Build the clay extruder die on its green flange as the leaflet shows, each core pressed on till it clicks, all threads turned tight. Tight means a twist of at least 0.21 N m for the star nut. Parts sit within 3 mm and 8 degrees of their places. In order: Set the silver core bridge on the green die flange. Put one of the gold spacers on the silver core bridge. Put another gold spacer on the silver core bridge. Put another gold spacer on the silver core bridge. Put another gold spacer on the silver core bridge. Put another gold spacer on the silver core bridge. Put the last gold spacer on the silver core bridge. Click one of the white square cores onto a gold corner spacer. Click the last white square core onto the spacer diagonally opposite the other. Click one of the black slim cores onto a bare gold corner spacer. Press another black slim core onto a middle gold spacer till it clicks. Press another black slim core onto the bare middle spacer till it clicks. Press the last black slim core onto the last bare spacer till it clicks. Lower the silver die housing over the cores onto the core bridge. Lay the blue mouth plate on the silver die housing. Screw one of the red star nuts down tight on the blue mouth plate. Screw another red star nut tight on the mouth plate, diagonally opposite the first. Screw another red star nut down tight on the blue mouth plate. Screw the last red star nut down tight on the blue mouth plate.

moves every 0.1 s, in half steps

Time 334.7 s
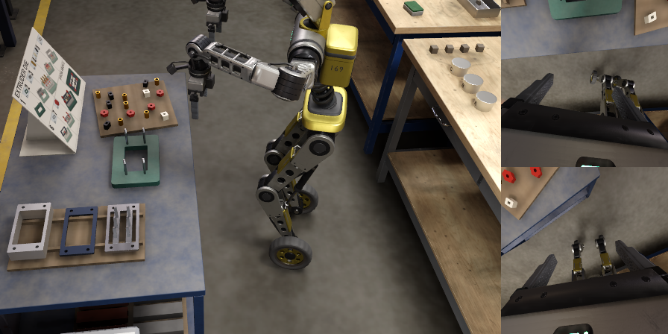C544 R477769697500600500516500599110e509725761 L471766589500600500516500599110e536717558

hold
B500500503
B500500510
B500500520
B500500531
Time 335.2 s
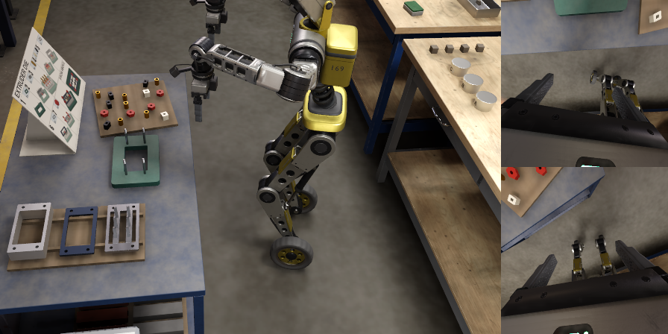C544 R476769693500600500512500599110e506725759 L474766585500600500512500599110e539717557

R499500498 L501500498 B500500540
B500500549
B500500557
B500500564
R501500498 L502500499 B500500570
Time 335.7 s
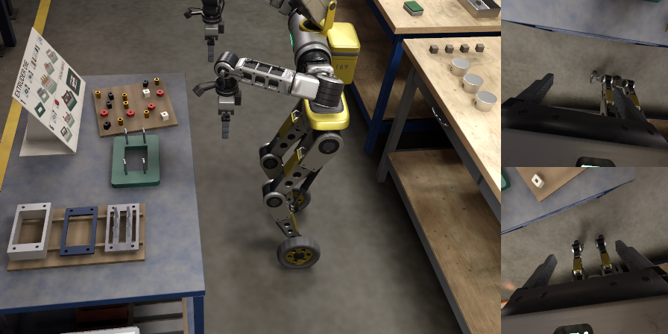C544 R475769672500600500492500600110e492725744 L495766566500600500492500600110e562717552

B500500575
B500500579
B500500581
B500500581
B500500581
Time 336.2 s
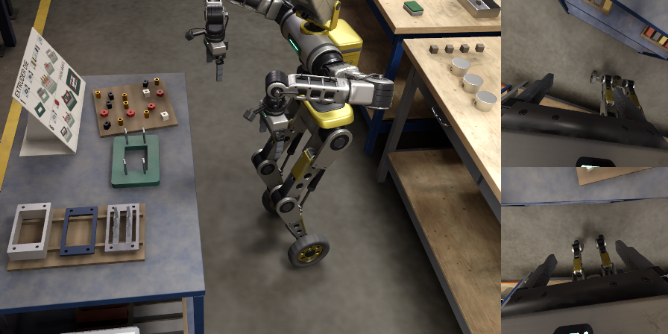C544 R480769643500600500463500593110e475724717 L531766547500600500463500593110e599717553

B500500579
B500500576
B500500572
L500500500 B500500566
B500500560
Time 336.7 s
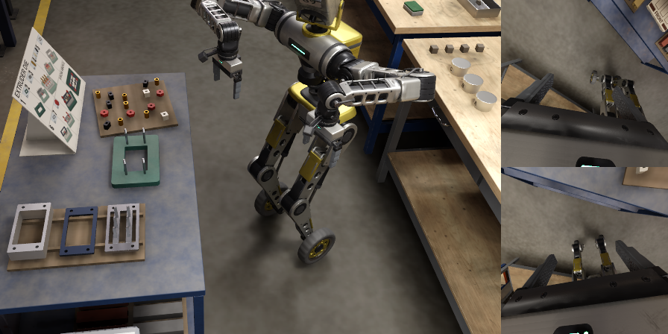C544 R492769618500600500440500580110e468724688 L566766540500600500440500580110e631717564

B500500552
R498500501 B500500543
L498500501 B500500534
B500500524
R499500502 B500500514
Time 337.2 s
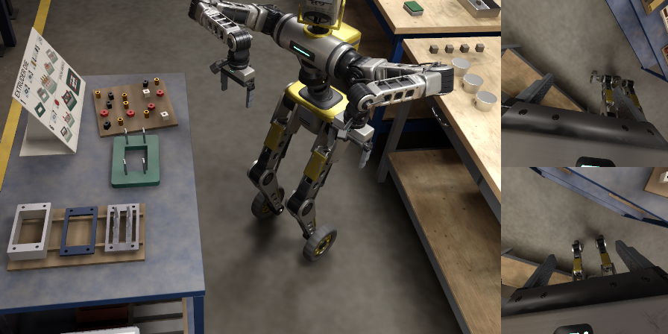C544 R500769608500600500430500571110e467724671 L584766540500600500430500571110e647717574

L498500499
hold
L498500501
hold
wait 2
B505500501
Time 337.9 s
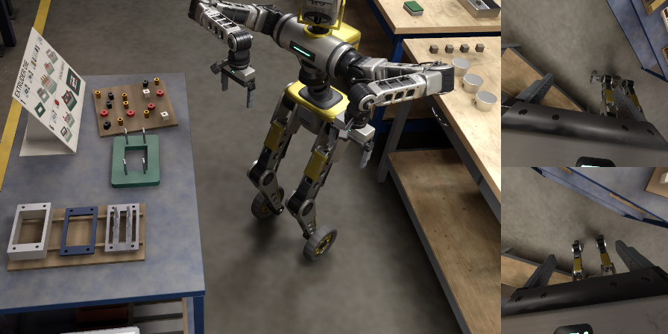C544 R500769608500600500429500571110e467725671 L584766540500600500429500571110e647717574

B516500504
B529500507
B541500510
B551501513
B559501515
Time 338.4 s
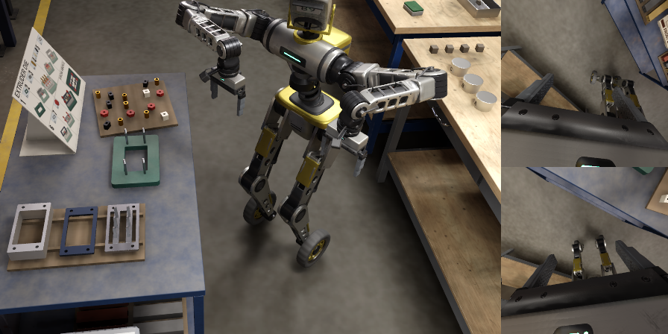C544 R491769594500600500427500569110e455725656 L577766528500600500427500569110e638717565

B563501516
B565501516
B563501516
B559501515
B552501513
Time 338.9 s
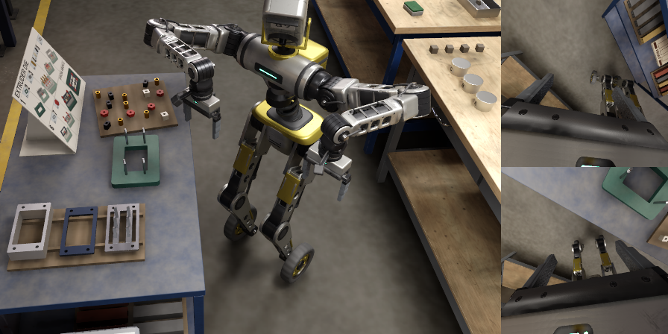C544 R474770567500600500424500565110e433725624 L563766506500600500424500565110e622717544

B543500511
B531500508
B519500505
B507500500
B500500491
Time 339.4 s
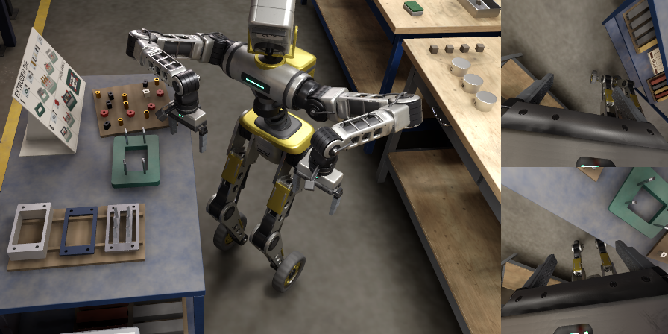C544 R465770551500600500422500562110e424725610 L556766493500600500422500562110e614716534

B498500477
L498500501 B500500462
B501500449
R496500501 L496500499 B501500439
B500500432
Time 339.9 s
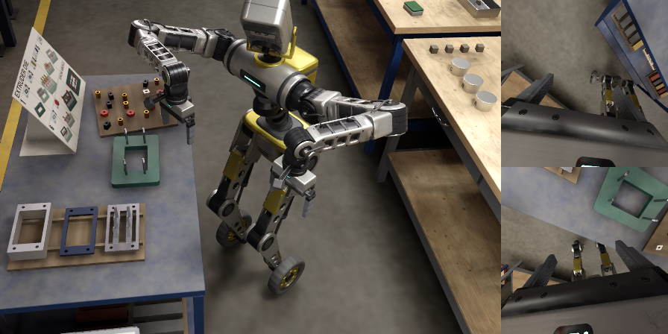C544 R456769560500600500430500572110e423725627 L539766491500600500430500572110e600716523

B500500428
B500500426
B500500427
B500500432
B500500440
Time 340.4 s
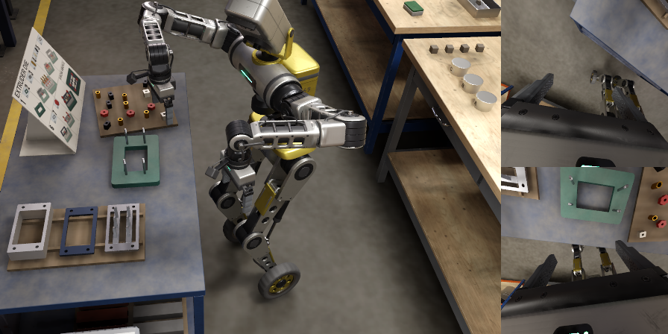C544 R440769586500600500454500589110e427725656 L499766495500600500454500589110e570716509

B500500451
B500500463
L502500499 B500500477
R501500498
L504500499
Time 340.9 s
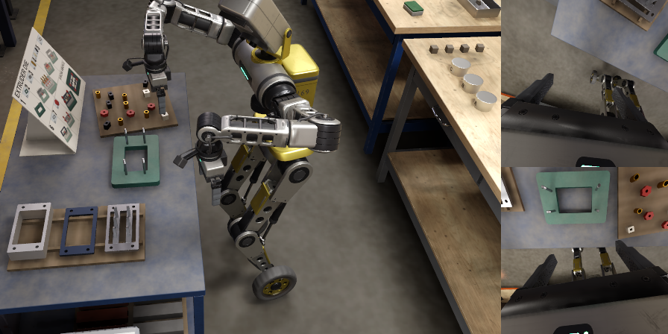C544 R436769597500600500465500594110e432725668 L484766500500600500465500594110e556716506

hold
hold
hold
R495508526
R491516558
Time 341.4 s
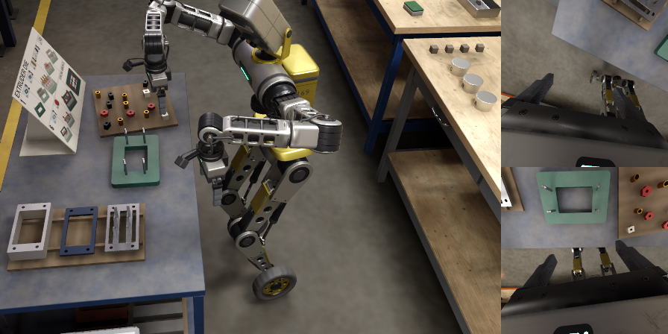C544 R436770598500600500465500594110e431725670 L485766500500600500465500594110e557717506

R484526594
R480532617
R478536632
R479538636e531532635
R481538634
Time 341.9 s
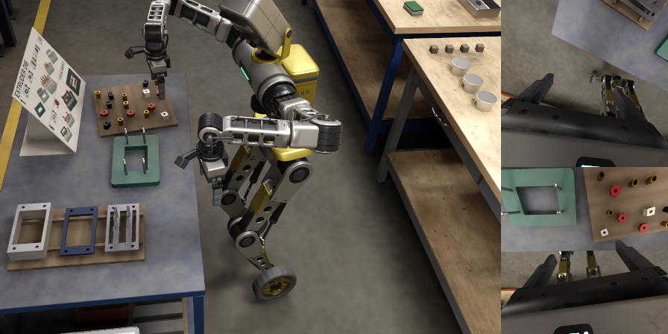C544 R431779629500600499465501594110e434733701 L485766500500600500465500594110e556717506

R481534628
R483530611
R485524589
R488518563
R493512541
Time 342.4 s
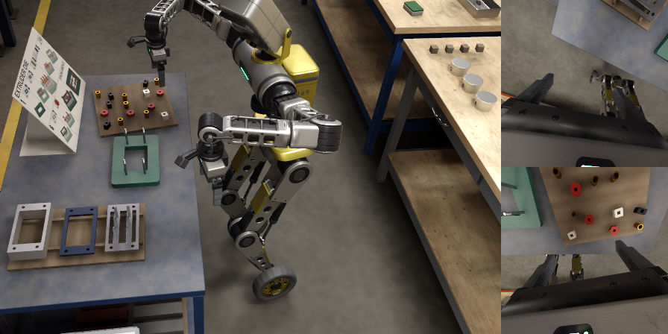C544 R427786656500600499465501594110e447742724 L485766500500600500465500594110e556717506

R498506521
R498502507
R498500501
hold
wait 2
L501500498500498500500
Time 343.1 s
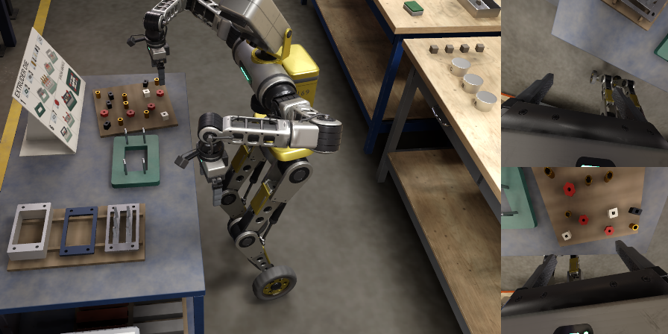C544 R427787658500600500465500594110e448743726 L485766500500600500465500593110e556717506

L504502493502494501500
L507504488503490503500
L510504483504486505500
L513506480506482507500e520518497
L515510477508478506500e522522496
